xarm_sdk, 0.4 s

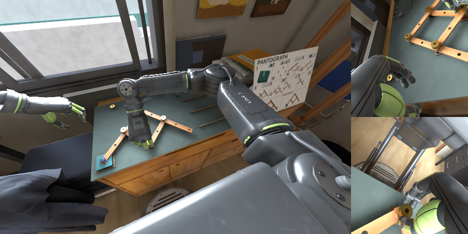R 346 -6 60, 1 0 -100, -100 9 -1, 19, tips 15 29 125, 24 63 126, 6 63 126, -10 40 64, -21 40 58. L 488 244 133, 0 0 -100, -34 94 0, 36, tips 14 -22 124, 23 -73 126, 6 -72 125, -10 -40 66, -21 -39 60. Base. Head -21 51. Camera 94 -26 504, 58 -23 -78, -36 -93 0
right.set_servo_cartesian([345.6, -5.7, 60.2, -179.6, -0.1, -95.3])
right.set_gripper_position(166)
right.move_thumb(15.3, 29.3, 124.5)
right.move_index(23.7, 62.8, 125.6)
right.move_middle(6.2, 63.3, 125.8)
right.move_ring(-10.0, 40.2, 64.0)
right.move_little(-21.2, 39.6, 57.7)
left.set_servo_cartesian([488.0, 244.2, 133.1, -179.7, 0.0, -160.0])
left.set_gripper_position(316)
left.move_thumb(14.4, -21.9, 124.1)
left.move_index(23.4, -72.7, 125.6)
left.move_middle(6.0, -72.4, 125.1)
left.move_ring(-9.9, -39.9, 66.3)
left.move_little(-20.9, -38.8, 60.0)
base.move(0.0, 0.0, 0.0)
head.move(-21.3, 51.0)

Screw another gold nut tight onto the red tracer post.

right.set_servo_cartesian([344.9, -5.9, 59.9, -179.6, 0.0, -118.4])
right.set_gripper_position(25)
right.move_thumb(17.1, 50.9, 117.6)
right.move_index(22.3, 52.2, 122.1)
right.move_middle(6.0, 52.2, 120.8)
right.move_ring(-9.9, 40.1, 59.7)
right.move_little(-20.9, 39.6, 54.2)
left.set_servo_cartesian([487.9, 244.3, 132.7, -179.8, 0.0, -160.0])
left.move_thumb(14.6, -21.8, 124.1)
left.move_index(23.3, -72.7, 125.5)
left.move_middle(6.0, -72.4, 125.0)
left.move_ring(-9.9, -40.0, 66.3)
left.move_little(-20.6, -38.8, 60.1)
base.move(0.0, 0.1, 0.0)
head.move(-21.2, 51.0)
